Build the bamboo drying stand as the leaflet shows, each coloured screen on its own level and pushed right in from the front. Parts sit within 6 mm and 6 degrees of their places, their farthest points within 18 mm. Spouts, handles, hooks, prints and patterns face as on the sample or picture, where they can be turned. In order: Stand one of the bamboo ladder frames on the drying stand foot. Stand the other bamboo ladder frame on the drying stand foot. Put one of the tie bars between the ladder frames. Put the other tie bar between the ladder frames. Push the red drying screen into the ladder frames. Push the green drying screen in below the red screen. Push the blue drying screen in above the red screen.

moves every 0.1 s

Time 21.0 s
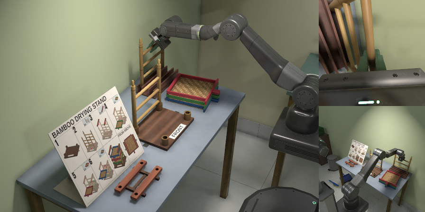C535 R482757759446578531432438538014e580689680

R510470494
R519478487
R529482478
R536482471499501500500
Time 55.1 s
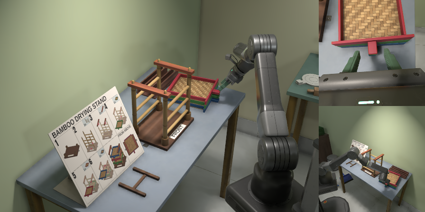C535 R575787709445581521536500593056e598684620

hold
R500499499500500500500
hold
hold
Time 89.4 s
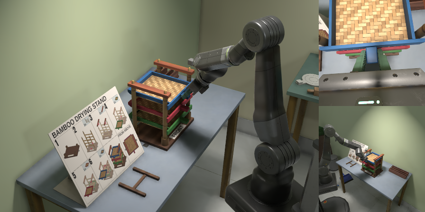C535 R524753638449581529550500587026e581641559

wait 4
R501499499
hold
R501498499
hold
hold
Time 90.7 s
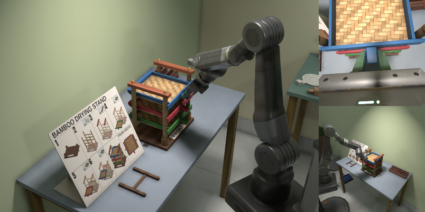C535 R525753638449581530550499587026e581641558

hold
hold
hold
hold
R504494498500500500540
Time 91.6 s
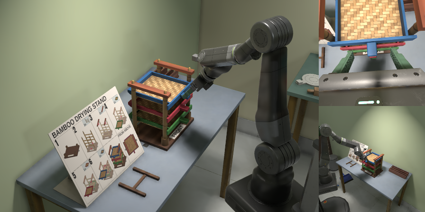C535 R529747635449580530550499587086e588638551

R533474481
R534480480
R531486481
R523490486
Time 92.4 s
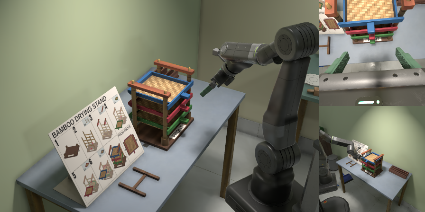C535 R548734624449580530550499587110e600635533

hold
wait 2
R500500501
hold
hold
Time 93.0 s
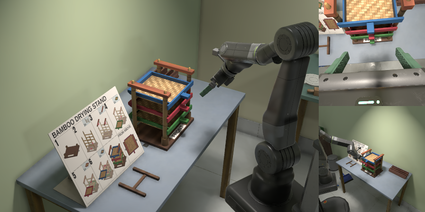C535 R548735625449580530550499587110e600635533

R500500499
hold
hold
hold
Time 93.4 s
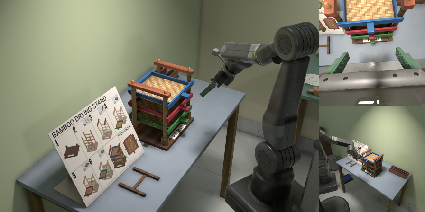C535 R548735625449580530550499587110e600635533

hold
hold
hold
hold
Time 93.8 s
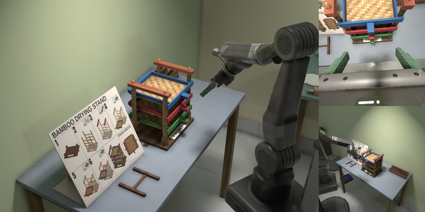C535 R548735625449580530550499587110e600635533

done
